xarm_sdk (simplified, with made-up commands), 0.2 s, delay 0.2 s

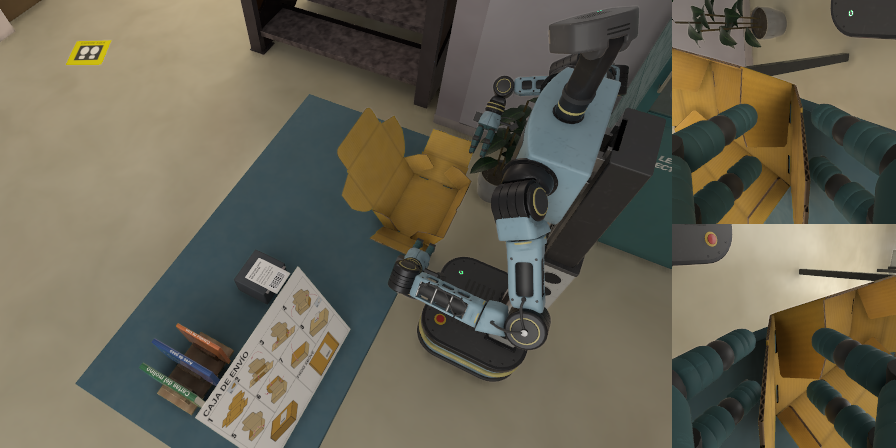R 240 -217 890, -1 75 -67, 0 67 75, 32, tips 18 -24 131, 19 24 131, -19 23 131, -19 -23 131. L 246 239 892, -1 -74 -67, 0 67 -74, 31, tips 19 24 131, 19 -23 131, -19 -22 131, -19 23 131. Base. Camera 108 932 2121, 29 -46 -84, -88 -48 -4
right.set_servo_cartesian([240.3, -217.4, 890.3, 131.7, -0.3, -179.5])
right.set_gripper_position(244)
right.move_thumb(18.4, -24.3, 131.1)
right.move_index(18.6, 24.1, 130.8)
right.move_middle(-18.6, 22.5, 131.1)
right.move_ring(-18.6, -22.6, 131.3)
left.set_servo_cartesian([246.1, 238.6, 892.0, -132.0, -0.3, 179.6])
left.set_gripper_position(234)
left.move_thumb(18.9, 23.5, 131.5)
left.move_index(18.6, -23.4, 131.1)
left.move_middle(-18.6, -22.1, 131.1)
left.move_ring(-18.6, 23.1, 131.3)
base.move(0.0, 0.0, 0.0)

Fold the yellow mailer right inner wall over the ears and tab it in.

right.set_servo_cartesian([241.2, -220.4, 891.1, 131.8, -0.3, -179.6])
right.set_gripper_position(233)
right.move_thumb(18.4, -23.2, 131.2)
right.move_index(18.6, 23.1, 131.0)
right.move_middle(-18.6, 22.5, 131.2)
right.move_ring(-18.6, -23.1, 131.2)
left.set_servo_cartesian([246.7, 242.2, 891.9, -132.1, -0.2, 179.7])
left.set_gripper_position(221)
left.move_thumb(18.9, 23.1, 131.5)
left.move_index(18.6, -23.0, 131.1)
left.move_middle(-18.6, -22.7, 131.0)
left.move_ring(-18.6, 23.5, 131.2)
base.move(-0.1, 0.0, 0.0)
